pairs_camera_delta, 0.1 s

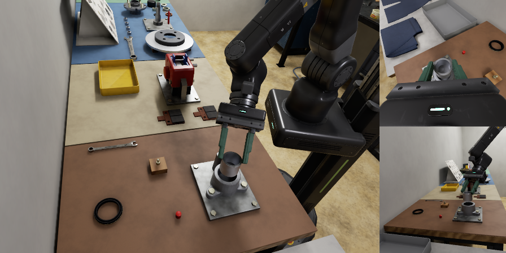R 103 71 595, -21 97 -14, -98 -20 6, 47. Camera 580, 10 -72 -69

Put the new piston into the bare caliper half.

position x=+0 y=+7 z=+7 rotation rx=-0.1 ry=+0.0 rz=-0.3 grip=-10
